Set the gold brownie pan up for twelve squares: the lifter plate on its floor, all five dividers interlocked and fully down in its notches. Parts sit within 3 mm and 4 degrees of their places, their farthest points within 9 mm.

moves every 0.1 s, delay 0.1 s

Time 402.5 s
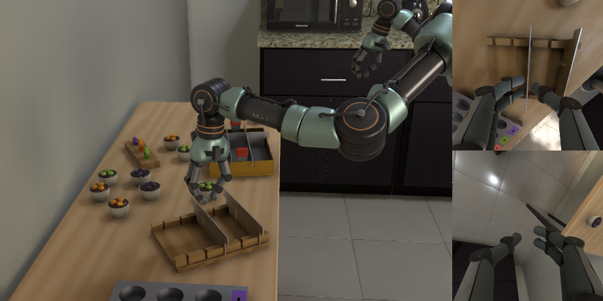C525 R616648718471596505411476462020t500481646i512518647m488517647e690633678 L487662527494600497590507543010t500514646i512487646m488487647e564607497

L503532498
L502525500
L501514500
L501504500
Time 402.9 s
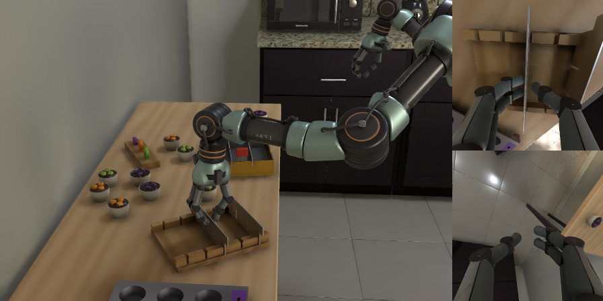C525 R616648718472596505411476462020t500481646i512518647m488517647e690633678 L488672527494600497590507543010t500514646i512487646m488487647e566611499

hold
hold
Lt500496500i500503501m500504500
Lt500495500i500504501m500505500
Lt500495500i500505500m500505500
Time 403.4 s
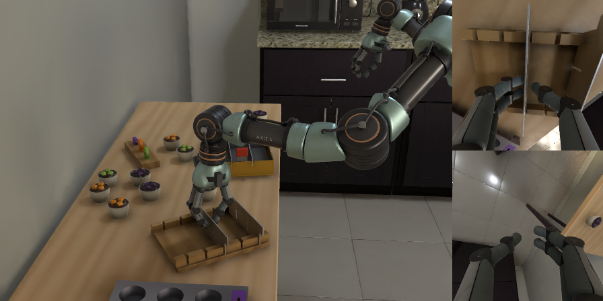C525 R616648718471596505411476462020t500481646i512518647m488517647e690633678 L488673527494600497590507543009t500513646i512487646m488488647e566612499

Lt500495500i500506500m500505500
L501496500t500495500i500506500m500505500
L501488500t500489494i500508496m500508496
L501478499t500478486i500517490m500517490
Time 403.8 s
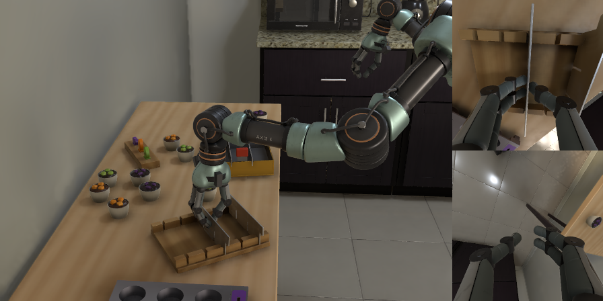C525 R616648718471596505411476462020t500481646i512518647m488517647e690633678 L488672527494600497590507543000t500509647i512492648m488492648e566611499

L502463499t500470479i500523486m500524486
L502453501500501500500t500472481m500523487
L502455510500505500500i500523487m500524487
L502465520500510500500
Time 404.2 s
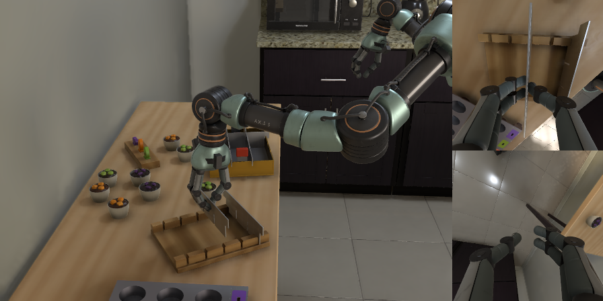C525 R616648718471596505411476462020t500481646i512518647m488517647e690633678 L488657527493600497591507542000t500506644i512493646m488493646e563604495

L502480529500514500500
L502491535500517500500
L503498537500519500500
L504499538501520501500
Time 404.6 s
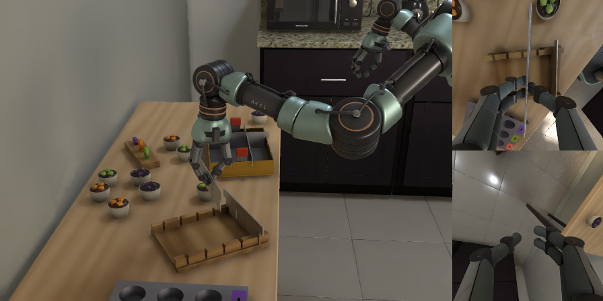C525 R616648719472596505411476462020t500481646i512518647m488517647e690633678 L488650540493600498597507521000t500506644i512493646m488493646e560610505

L505499537501519501500
L505499538500520501500
L505498538500520500500
L505499537500519500500
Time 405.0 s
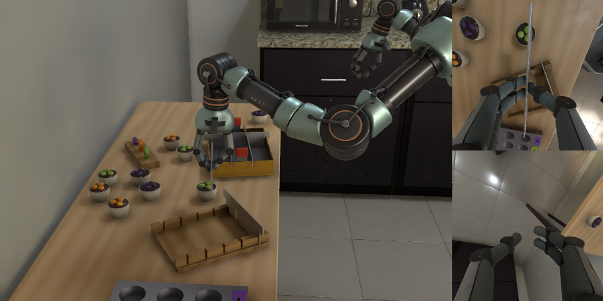C525 R616648718471596505411476462020t500481646i512518647m488517647e690633678 L489650554492600501600508496000t500506644i512493646m488493646e560615514

L505499538500520500500
L506499537500520501500
L506498536501519501500
L507499536501519500500
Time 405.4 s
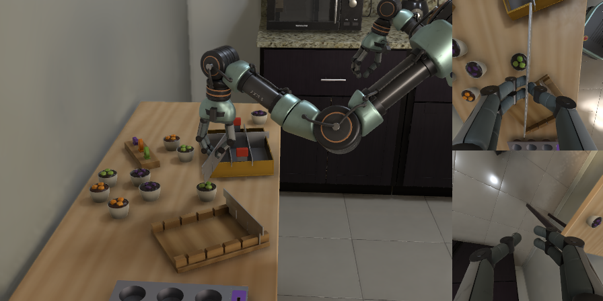C525 R616648719472596505411476462020t500481646i512518647m488517647e690633678 L491650570492600503594508468000t500506644i512493646m488493646e559619529

L507499536500519500500
L507499536500519501500
L508498537500519501500
L508498536500519501500
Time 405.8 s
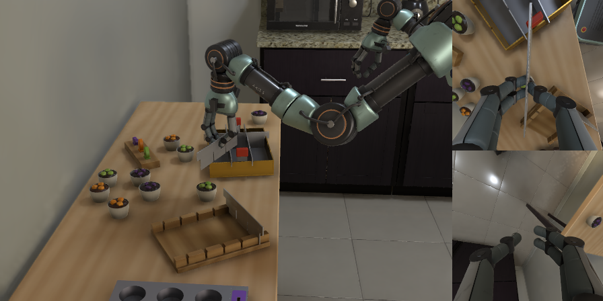C525 R616648719471596505411476462020t500481646i512518647m488517647e690633678 L494650587493600506580509441000t500506644i512493646m488493646e561621546

L509499536501520500500
L509499537501520500500
L510499536501519500500
L510499536500519501500
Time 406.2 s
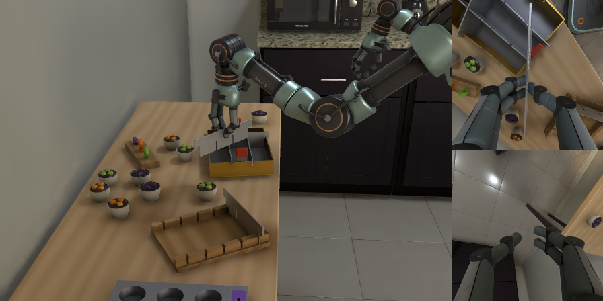C525 R616648719471596505411476462020t500481646i512518647m488517647e690633678 L497650603495600508560509420000t500506644i512493646m488493646e563620559

L510499536500519501500
L511498536501520501500
L511498536501520501500
L511499535500519500500
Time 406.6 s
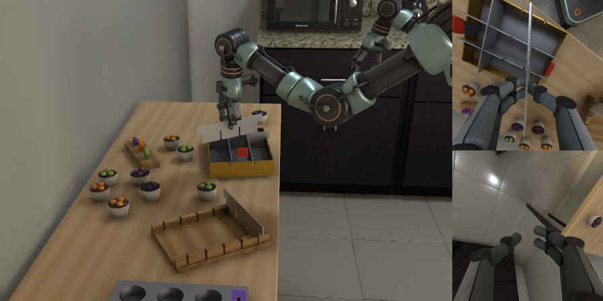C525 R616648719471596505411476462020t500481646i512518647m488517647e690633678 L502650618497599510535510407000t500506644i512493646m488493646e565617570

L511499534500519500500
L511499532501518501500
L508503523501513501500
L504506511500506500500
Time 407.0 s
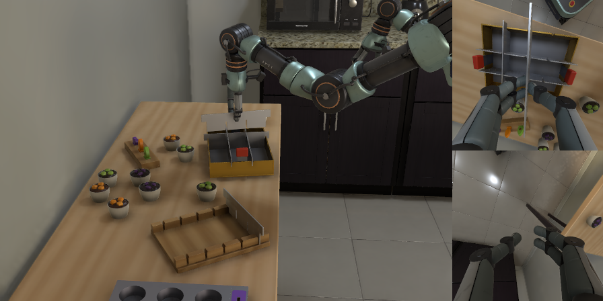C525 R616648719471596505411476462020t500481646i512518647m488517647e690633678 L506650633499599510509510401000t500506644i512493646m488493646e567613579

L502505503
hold
hold
hold
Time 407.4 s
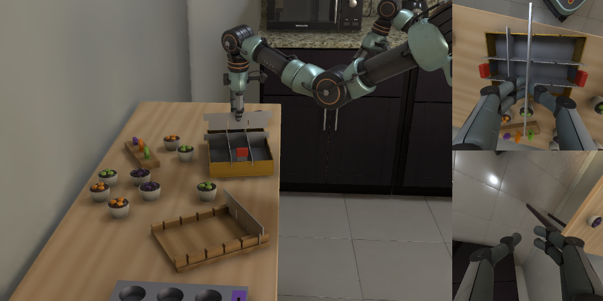C525 R616648719471596505411475462020t500481646i512518647m488517647e690633678 L506652635499599510506510401000t500506644i512493646m488493646e568613580

hold
hold
L500499498
hold
hold
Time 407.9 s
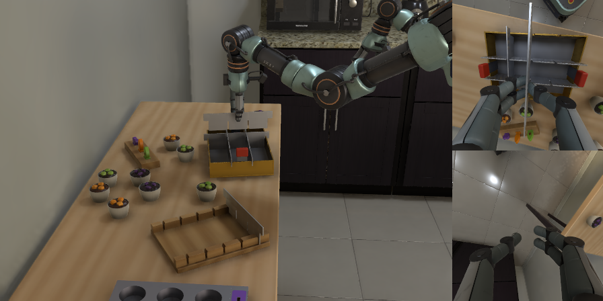C525 R616648719471596505411476462020t500481646i512518647m488517647e690633678 L506652635499599510506510401000t500506644i512493646m488493646e567613580

hold
L501505499500501502500
L502512499499501503500t500473483i500524487m500524486
L503516499499500503500
L504514499499500503500
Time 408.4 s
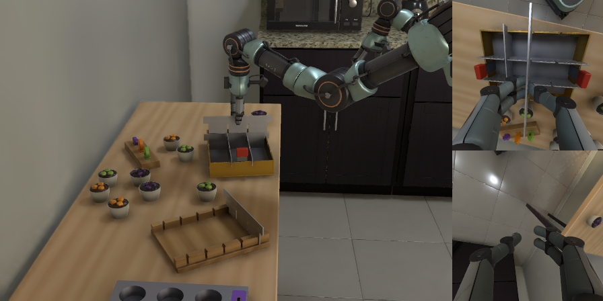C525 R616648719471596505411475462020t500481646i512518647m488517647e690633678 L507657635496600509505509401000t500506644i512493646m488493646e569615580

L503512499500500503500
L502511499500500503500
L501511499500500504500
L501510499500500504500
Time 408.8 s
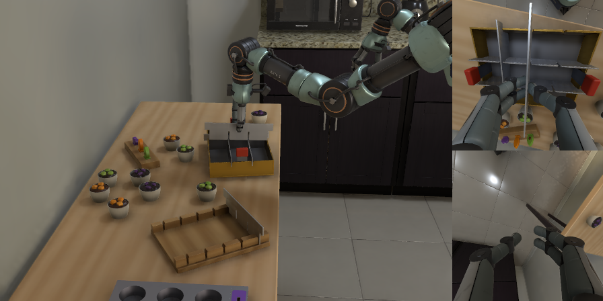C525 R616648719471596505411475462020t500481646i512518647m488517647e690633678 L507661635493599509505509401000t500506644i512493646m488493646e572618579

L501510499500500503500
L500509499
L502507499
L503504499
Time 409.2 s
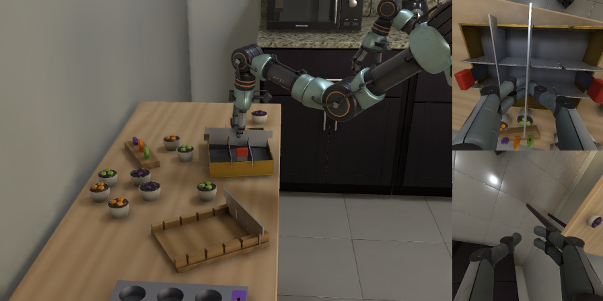C525 R616648719471596505411475462020t500481646i512518647m488517647e690633678 L507666635489599509504509401000t500506644i512493646m488493646e574620579

L503503499500500498500
L500504499500500496500
L497506499500500493500
L496509498501500492500
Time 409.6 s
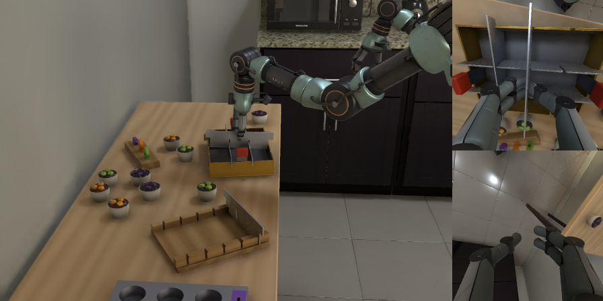C525 R616648719471596505411475462020t500481646i512518647m488517647e690633678 L507668635493599508505509400000t500506644i512493646m488493646e573619579

L497509498501500495500
L500510498
L501510499
L501509499
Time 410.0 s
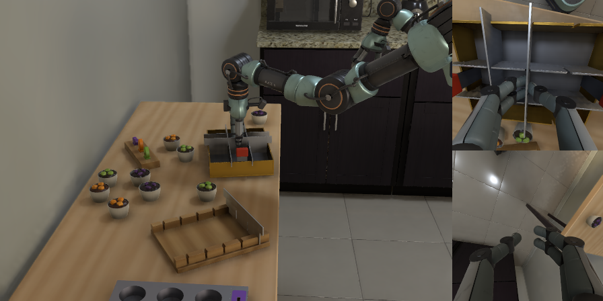C525 R616648719471596505411475462020t500481646i512518647m488517647e690633678 L506673635499600509505509401000t500506644i512493646m488493646e569615579

L501504499
hold
hold
Lt500486493i500513494m500513494
Lt500501500i500501500m500501500
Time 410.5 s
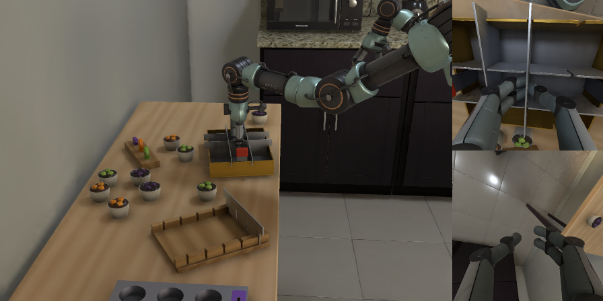C525 R616648719471596505411476462020t500481646i512518647m488517647e690633678 L506675635499600509505509401000t500506644i512493646m488493646e569615579

L501498499t500501500i500499500m500499500
L501496499t500502500i500497500m500497500
L501487498t500502499i500496499m500496499
L501475498t500503499
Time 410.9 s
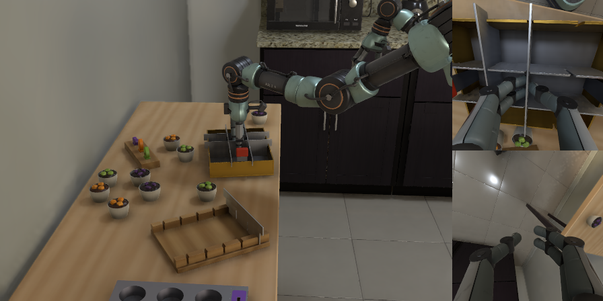C525 R616648719471596505411475462020t500481646i512518647m488517647e690633678 L506674635499600509505509401001t500509645i512491647m488491647e569615579

L500461498m500498500
L497453496500499499500t500503501i500498501m500498501
L489459488500494500500
L482474479499488500500t500502501
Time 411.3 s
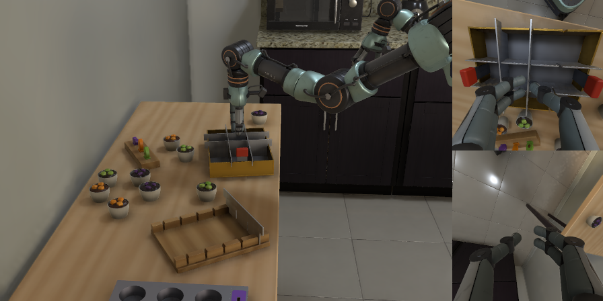C525 R616648719471596505411475462020t500481646i512518647m488517647e690633678 L506660634499600509506509401007t500512644i512488646m488488646e568614579

L475487472498483500500m500499500
L471494469499481500500
L472499468499480500500
L475498468499481501500
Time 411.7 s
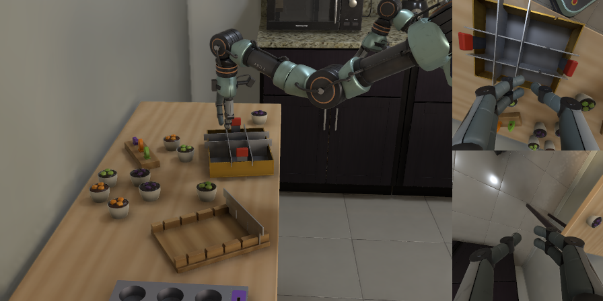C525 R616648719471596505411475462020t500481646i512518647m488517647e690633678 L494653622497600507531508405010t500514645i512487647m488487646e560609573

L478498468498481501500
L480498468498481501500
L483498469499481501500
L486498468499481501500
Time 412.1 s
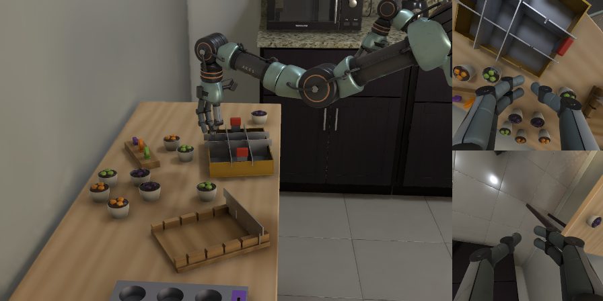C525 R616648719471596505411475462020t500481646i512518647m488517647e690633678 L485653610495600503555506417010t500514645i512487647m488487646e556607567

L488498467498481501500
L491498469498481501500
L494498468499481501500
L498498468499481500500
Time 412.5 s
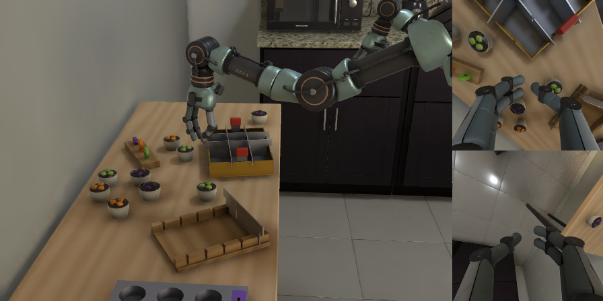C525 R616648719471596505411476462020t500481646i512518647m488517647e690633678 L479652596493600500577505436010t500514645i512487647m488487646e554608560

L500498468499481500500
L501498467498481501500
L504498468498481501500
L507498468499480500500
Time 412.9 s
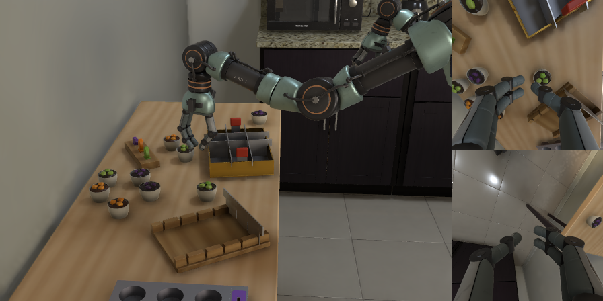C525 R616648719471596505411476462020t500481646i512518647m488517647e690633678 L479652583493600496591505459010t500514645i512487647m488487646e554612551

L511498469499481500500
L513498467498481500500
L515498468498481501500
L518498467499481501500
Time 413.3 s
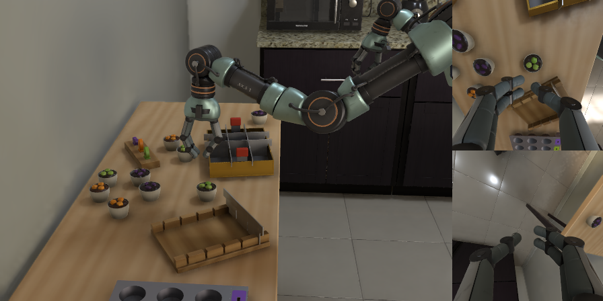C525 R616648719471596505411476462020t500481646i512518647m488517647e690633678 L483652570494599492599505486010t500514645i512487647m488487646e556616539

L521498467499481500500
L523498467499481500500
L526498467499480500500
L528498468499480500500
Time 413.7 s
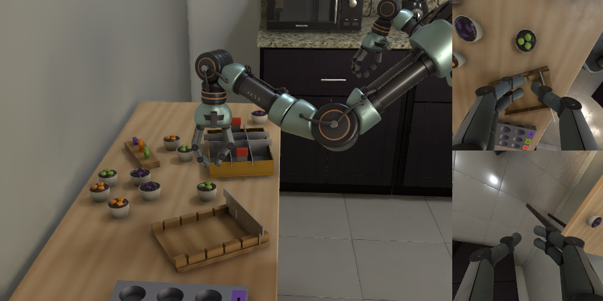C525 R616648719471596505411476462020t500481646i512518647m488517647e690633678 L491651556495599489599506514010t500514645i512487647m488487646e560618521

L529498468498481500500
L528499470498482500500
L520502479499488500500
L511505490500493500500
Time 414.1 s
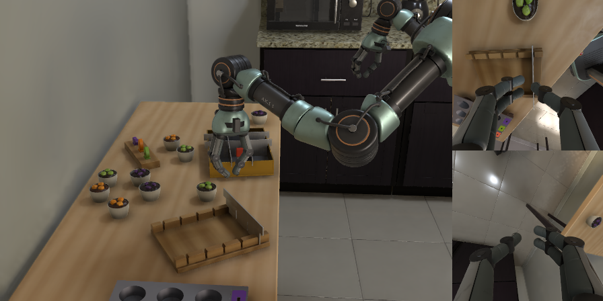C525 R616648718471596505411476462020t500481646i512518647m488517647e690633678 L503651543498599486592508539010t500514645i512487647m488487646e565613503

L505504497
L502501500
hold
hold
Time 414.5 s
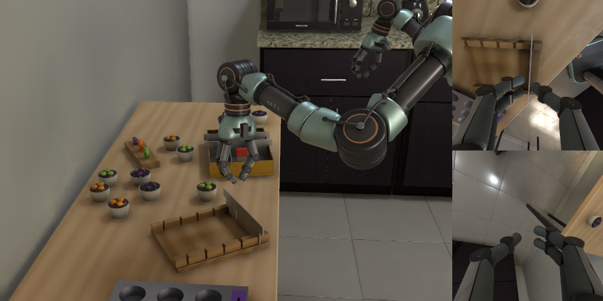C525 R616648719472596505411476462020t500481646i512518647m488517647e690633678 L504653542499599486590507542010t500514645i512487647m488487646e565613501

hold
hold
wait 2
L502499500
hold
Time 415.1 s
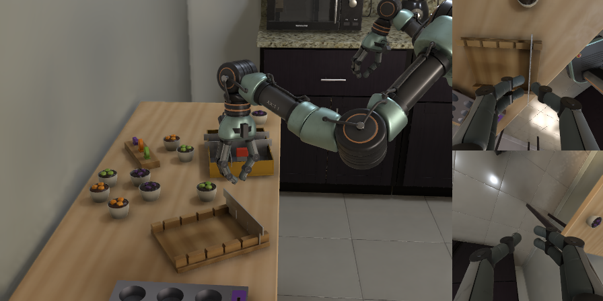C525 R616648719471596505411476462020t500481646i512518647m488517647e690633678 L504653542499599486590507542010t500514645i512487647m488487646e565613501

hold
hold
L505509493
L508520487501500499500
L508529485
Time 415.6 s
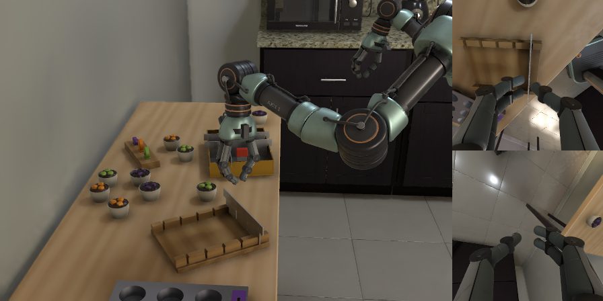C525 R616648719471596505411476462020t500481646i512518647m488517647e690633678 L505656540499599486590507542010t500514645i512487647m488487646e567611497

L507534488
L505532494
L502526498
L501514500
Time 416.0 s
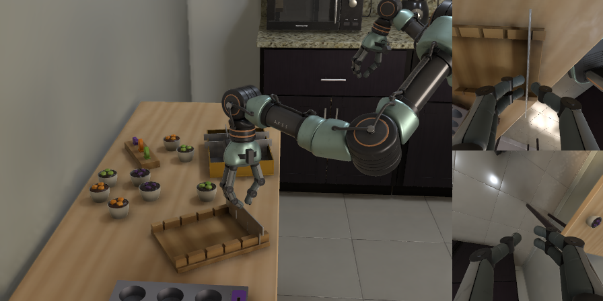C525 R616648718471596505411476462020t500481646i512518647m488517647e690633678 L507668536500599486591506542010t500514645i512487647m488487646e570613496

L502505500
hold
hold
hold
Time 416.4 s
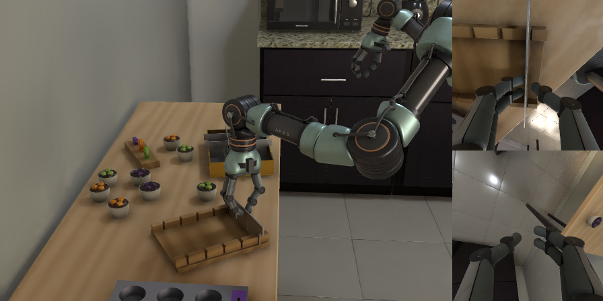C525 R616648718471596505411476462020t500481646i512518647m488517647e690633678 L507672536500599487591506542010t500514645i512487647m488487646e572616497

hold
L500498500
L500498500
hold
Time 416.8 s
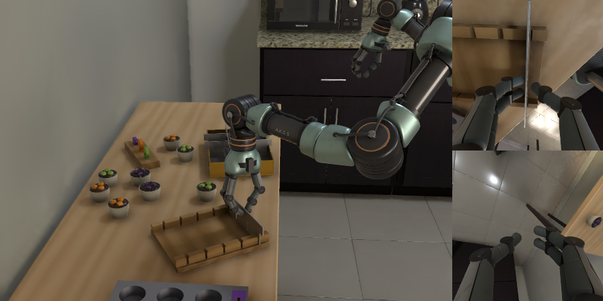C525 R616648719471596505411476462020t500481646i512518647m488517647e690633678 L507671536500599487591506542010t500514645i512487647m488487646e572616497

hold
Lt500496500i500505500m500504500
L501499500t500495500m500505500
Lt500495500i500506500
Lt500495500i500506500m500505500
L501497500t500495500i500502500m500505500
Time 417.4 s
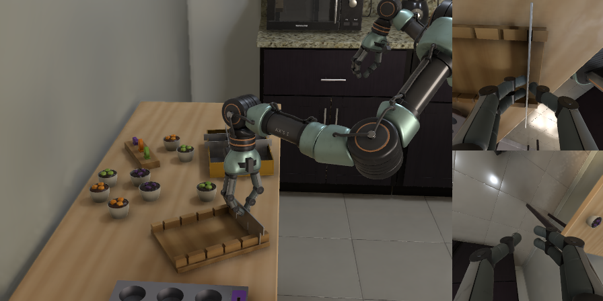C525 R616648718471596505411476462020t500481646i512518647m488517647e690633678 L507672537500599487591506542002t500510645i512491647m488491647e571616497

L502488500t500494497i500505497m500504498
L501476499t500483490i500515492m500512493
L501461499t500473482i500523487m500521488
L501450500t500471480i500525486m500523487
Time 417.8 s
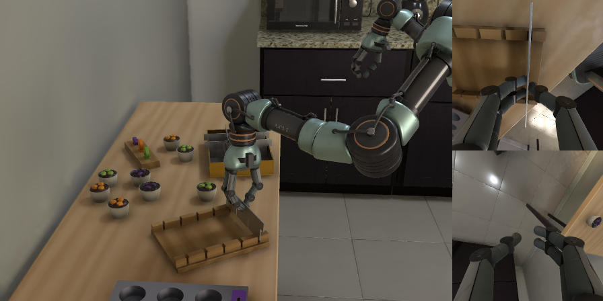C525 R616648718471596505411476462020t500481646i512518647m488517647e690633678 L507665536500599486590506542000t500507645i512493646m488493646e569610494

L502455500t500472481
L501467499t500473482
L501483499
L501493500
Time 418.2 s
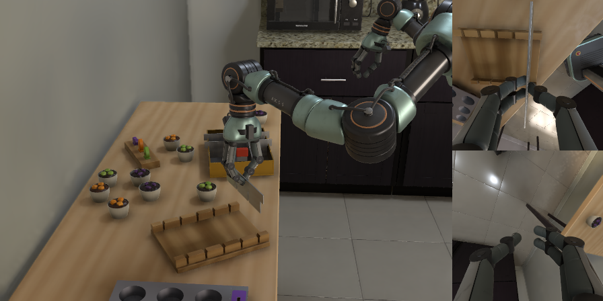C525 R616648718471596505411476462020t500481646i512518647m488517647e690633678 L507649536499599486591506542000t500506644i512493646m488493646e566602491

hold
hold
L502499499
hold
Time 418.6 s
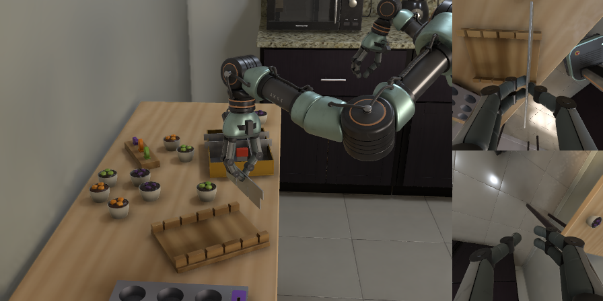C525 R616648718471596505411476462020t500481646i512518647m488517647e690633678 L507649537500599487591506542000t500506644i512493646m488493646e565602491

B496498495
B486492481
B474485466
B467482458
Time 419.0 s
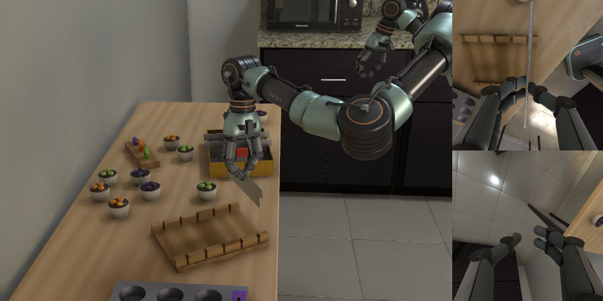C525 R623648719472596506409476465020t500481646i512518647m488517647e694633677 L508650541500599487592505539000t500506644i512493646m488493646e566602493

B472485465
B484492480
hold
hold
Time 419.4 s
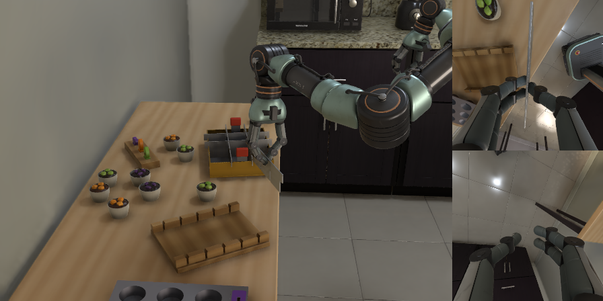C525 R651647721471595509407474473020t500481646i512518647m488517647e717633672 L522646552497599486595507531000t500506644i512493646m488493646e571602501

hold
hold
hold
hold
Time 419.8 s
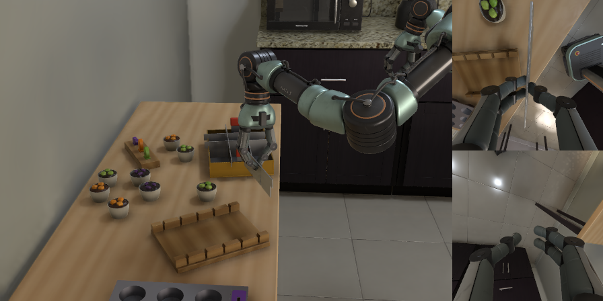C525 R646648721472596509407476472020t500481646i512518647m488517647e715633672 L517649553498599487595506531000t500506644i512493646m488493646e570602500

hold
hold
hold
hold
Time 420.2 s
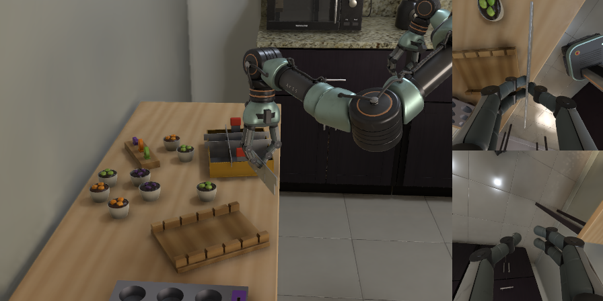C525 R647648721472596509407476472020t500481646i512518647m488517647e715633672 L518649553498599487595506531000t500506644i512493646m488493646e571602501

L498498504500504500500
L494497509500509501500
L488498515500514501500
L482499519500518501500
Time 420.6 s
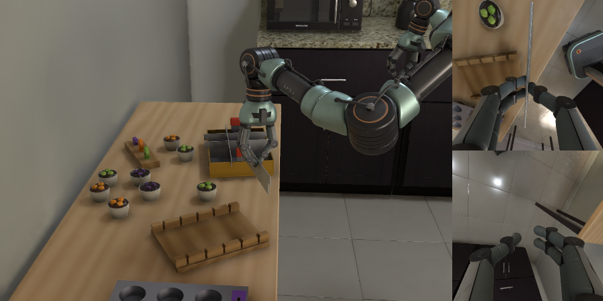C525 R647648721472596509407476472020t500481646i512518647m488517647e716633672 L515648556496599487598507520000t500506644i512493646m488493646e570608507

L480500523500520500500
L481499523500520500500
L485498522500520501500
L486498522500520501500
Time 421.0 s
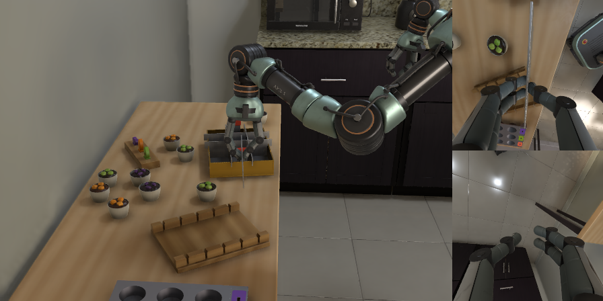C525 R647648721472596509407476472020t500481646i512518647m488517647e715633672 L507649565494599489600506496000t500506644i512493646m488493646e569614520

L488498523501520501500
L489499524501520501500
L490499524500520501500
L492499524500520501500
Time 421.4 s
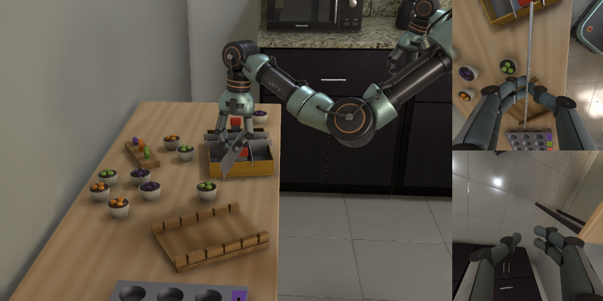C525 R647648721472596509407476472020t500481646i512518647m488517647e716633672 L501649576490599492593507464000t500506644i512493646m488493646e567617536

L494498524501520501500
L496498524501520501500
L498498523500520501500
L499499524500520501500
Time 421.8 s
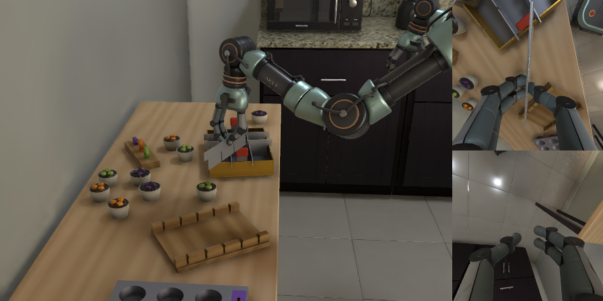C525 R647648721472596509407476472020t500481646i512518647m488517647e716633672 L498649586487599496578508438000t500506644i512493646m488493646e567617545

L501499525501520501500
L503499526501520501500t500474483m500524487
L505499526500520501500
L506499526500520501500
